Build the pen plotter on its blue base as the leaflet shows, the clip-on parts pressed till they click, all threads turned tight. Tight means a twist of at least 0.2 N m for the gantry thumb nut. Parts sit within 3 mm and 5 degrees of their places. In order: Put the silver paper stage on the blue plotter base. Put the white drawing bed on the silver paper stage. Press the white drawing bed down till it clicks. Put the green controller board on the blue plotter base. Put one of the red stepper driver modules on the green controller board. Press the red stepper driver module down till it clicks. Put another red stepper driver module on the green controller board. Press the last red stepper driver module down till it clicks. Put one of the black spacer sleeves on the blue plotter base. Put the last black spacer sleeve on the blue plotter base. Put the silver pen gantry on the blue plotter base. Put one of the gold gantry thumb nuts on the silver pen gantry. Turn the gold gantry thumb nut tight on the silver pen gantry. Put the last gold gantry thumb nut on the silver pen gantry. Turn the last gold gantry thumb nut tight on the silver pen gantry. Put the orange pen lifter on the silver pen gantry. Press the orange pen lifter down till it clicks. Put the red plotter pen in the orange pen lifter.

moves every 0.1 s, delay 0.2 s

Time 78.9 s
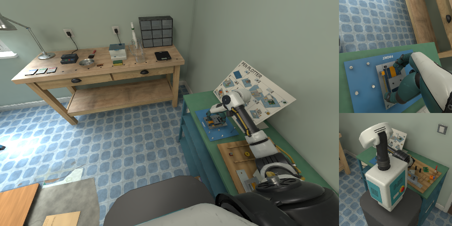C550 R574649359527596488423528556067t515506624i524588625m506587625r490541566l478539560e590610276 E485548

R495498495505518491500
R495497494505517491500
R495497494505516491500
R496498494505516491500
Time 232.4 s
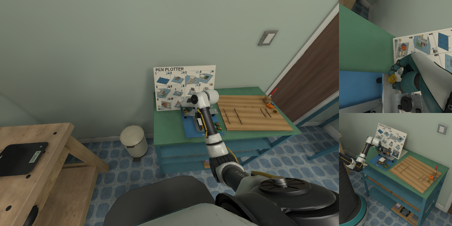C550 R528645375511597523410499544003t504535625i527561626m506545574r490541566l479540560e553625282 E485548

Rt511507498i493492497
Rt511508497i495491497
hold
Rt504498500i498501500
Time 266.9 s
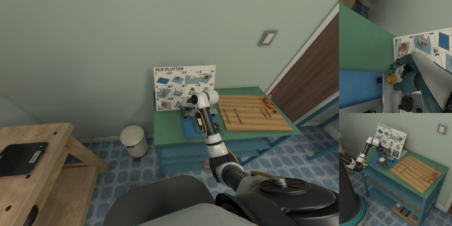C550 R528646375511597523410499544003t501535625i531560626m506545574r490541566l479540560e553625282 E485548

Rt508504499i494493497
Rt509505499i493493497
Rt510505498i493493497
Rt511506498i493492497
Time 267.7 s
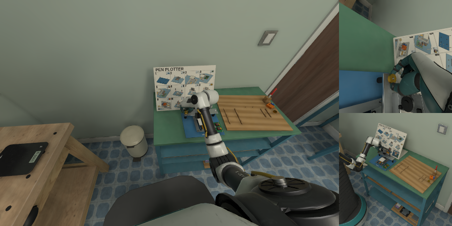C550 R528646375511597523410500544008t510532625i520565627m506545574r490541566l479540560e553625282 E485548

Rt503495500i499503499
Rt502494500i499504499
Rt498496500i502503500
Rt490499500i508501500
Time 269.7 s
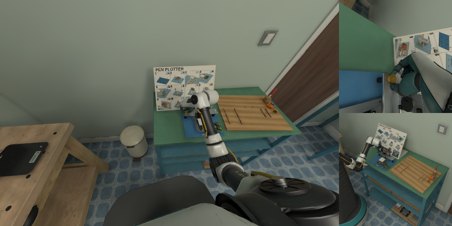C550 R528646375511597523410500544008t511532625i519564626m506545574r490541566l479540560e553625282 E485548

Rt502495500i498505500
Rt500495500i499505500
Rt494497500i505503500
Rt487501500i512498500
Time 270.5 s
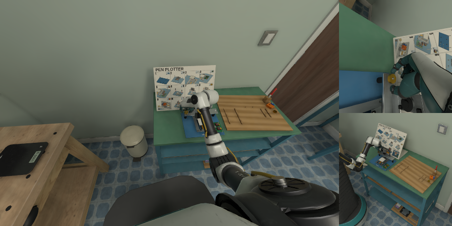C550 R528646375511597523410500544014t505527625i526567626m506545574r490541566l479540560e553625282 E485548

Rt508511499i494489497
Rt509506500i495492498
Ri495493498
Rt509504499i495493498
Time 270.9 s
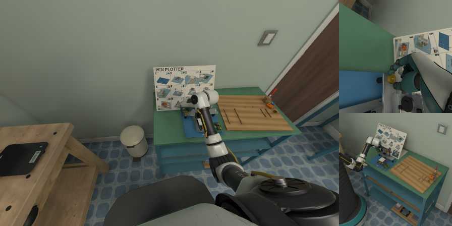C550 R528646375511597523410499544000t502537625i529559626m506545574r490541566l479540560e553625282 E485548

Rt509504498i494494497
Rt510505498i493493497
Rt511506498i493493497
Rt511507498i493492497
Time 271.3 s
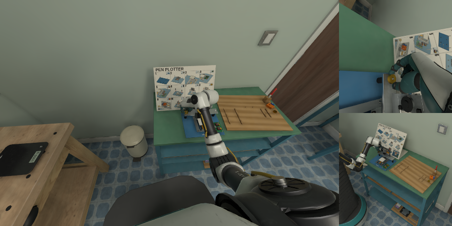C550 R528646375511597523410499544004t505535625i526561626m506545574r490541566l479540560e553625282 E485548

Rt511508497i495491497
hold
Rt505498500i498501500
Rt503495500i499504500
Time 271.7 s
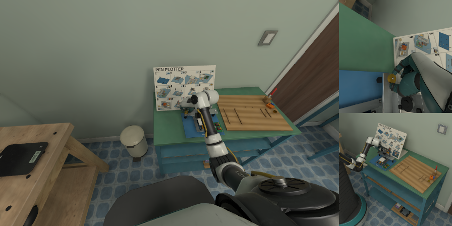C550 R528646375511597523410500544008t512531625i517564626m506545574r490541566l479540560e553625282 E485548

Rt502494500i499505500
Rt497496500i503503500
Rt490500500i510500500
Rt485505500i515495500
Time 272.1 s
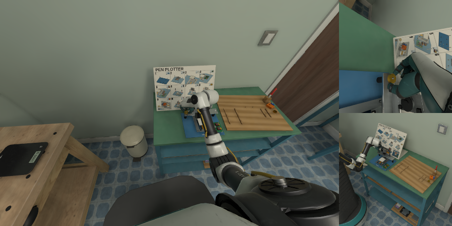C550 R528646375511597523410500544014t516527624i515567626m506545574r490541566l479540560e553625282 E485548

Rt486508500i514493500
Rt493509500i507492499
Rt501510500i499491499
Rt507511500i494489498
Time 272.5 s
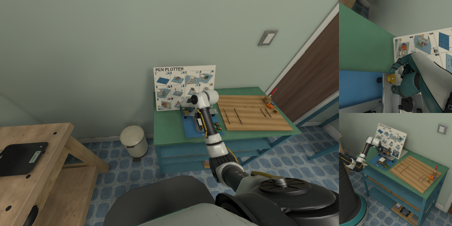C550 R528646375511597523410500544011t502529625i529565626m506545574r490541566l479540560e553625282 E485548

Rt510507500i494491498
Ri494492498
R500499499t509504499i495493497
Rt509504499i494493497
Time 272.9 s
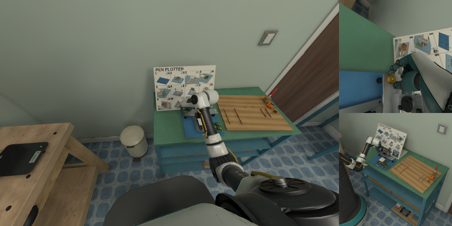C550 R528645375511597523410499544000t502537625i529560626m506545574r490541566l479540560e553625282 E485548

Rt510505498i493493497
Rt511505498i493493497
Rt512506498i494492497
Rt511507498i494491497
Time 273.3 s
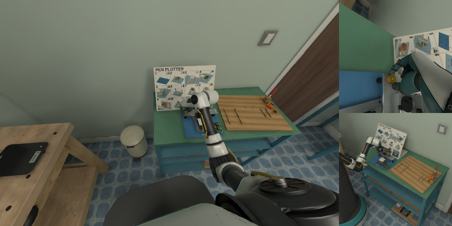C550 R528646375511597523410499544004t505535625i525562626m506545574r490541566l479540560e553625282 E485548

Rt510508498
Rt506498500i496500500
Rt505495500i499503500
Rt504493500i500505500
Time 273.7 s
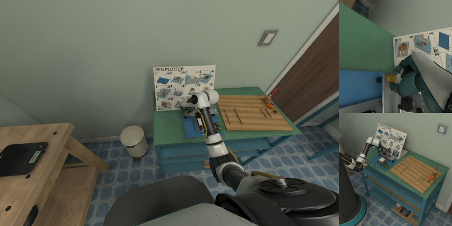C550 R529646375511597523410500544007t512532624i516564626m506545574r490541566l479540560e553625282 E485548

Rt500495500i501504500
Rt492498500i507502500
Rt486503500i513497500
Rt484507500i515493500
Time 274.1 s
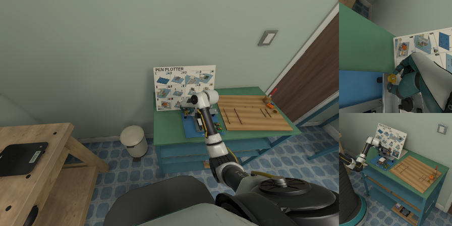C550 R528646375511597523410500544016t517526625i515569626m506545574r490541566l479540560e553625282 E485548

Rt490509500i510492499
Rt498510500i502491499
Rt506511499i496490498
Rt508511499i493489498
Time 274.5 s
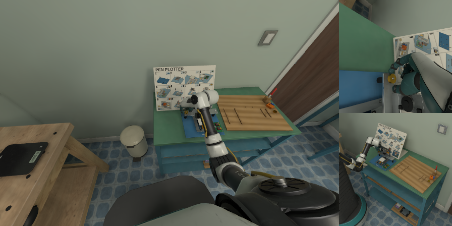C550 R528646375511597523410500544009t500531625i531563626m506545574r490541566l479540560e553625282 E485548

Rt508505500i494492498
Rt508504500
hold
Rt509504499i496493497
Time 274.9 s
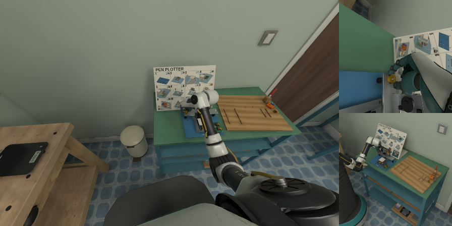C550 R528646375511597523410499544000t502537625i528560627m506545574r490541566l479540560e553625282 E485548

Ri495493497
Rt509505499i494493497
Rt509505498
Rt509505498i496492497
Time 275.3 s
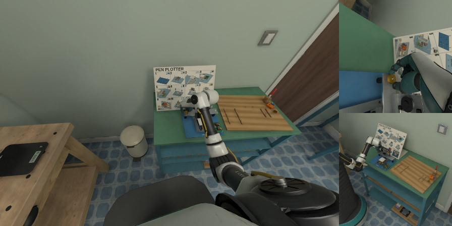C550 R528646375511597523410499544003t504536625i526562626m506545574r490541566l479540560e553625282 E485548

hold
Rt502496501i500501500
Rt500494501i502503500
Rt499494501i502504500
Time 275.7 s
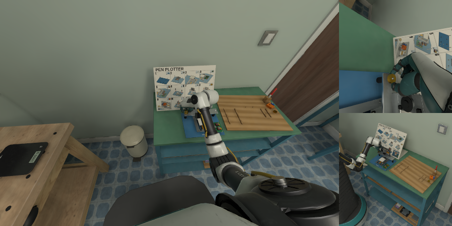C550 R528646375511597523410500544006t508534624i522564626m506545574r490541566l479540560e553625282 E485548

Rt496497500i503501499
Rt494501500i506498500
Rt492504500i507495500
Rt493505500i506495500
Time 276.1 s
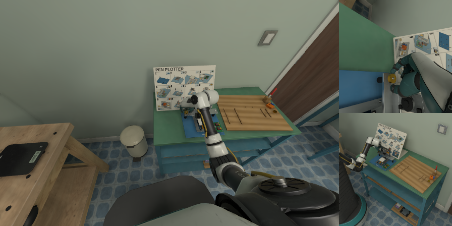C550 R528646375511597523410500544013t507528625i524567626m506545574r490541566l479540560e553625282 E485548

Rt498507499i501494499
Rt505509499i497492498
Rt509511499i494489498
Rt510506500i495492498
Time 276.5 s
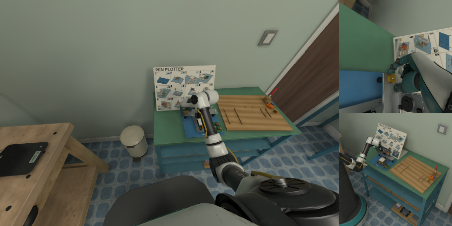C550 R528646375511597523410500544006t498532625i531562626m506545574r490541566l479540560e553625282 E485548

hold
Ri496493498
hold
Rt507504500i496493498
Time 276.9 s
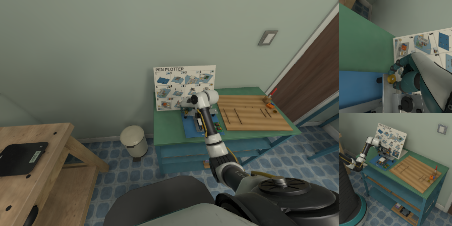C550 R528646375511597523410499544000t503537625i528559626m506545574r490541566l479540560e553625282 E485548

hold
hold
Rt507505499
Ri496493497
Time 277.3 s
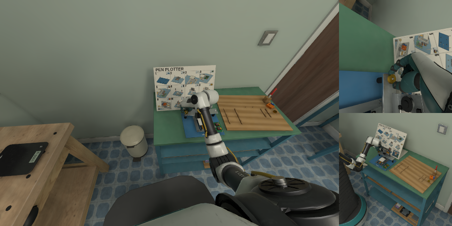C550 R528646375511597523410499544001t504536625i527560626m506545574r490541566l479540560e553625282 E485548

Rt500498500i499500500
Rt498496500i502502499
Rt497495500i504503499
Rt497497500i503501499
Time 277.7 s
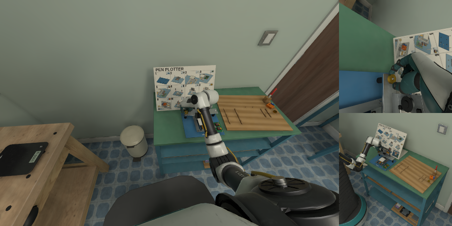C550 R528646375511597523410500544003t504535624i526562626m506545574r490541566l479540560e553625282 E485548

Rt497499500i502500500
Rt497501500i502498500
Rt498502500
Rt500504500i500497500
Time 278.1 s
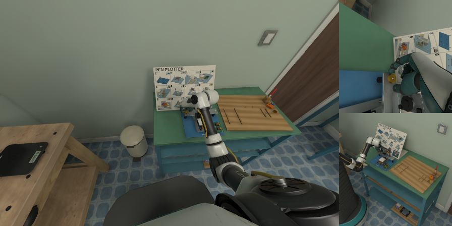C550 R528646375511597523410500544008t500531624i530564626m506545574r490541566l479540560e553625282 E485548

Rt504506500i497494500
Rt508509500i495491499
Rt509509499i494490497
Rt508505500i495492498
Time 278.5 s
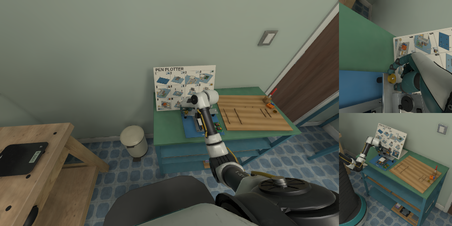C550 R528646375511597523410500544003t499535625i531561626m506545574r490541566l479540560e553625282 E485548

hold
Ri496493498
hold
hold
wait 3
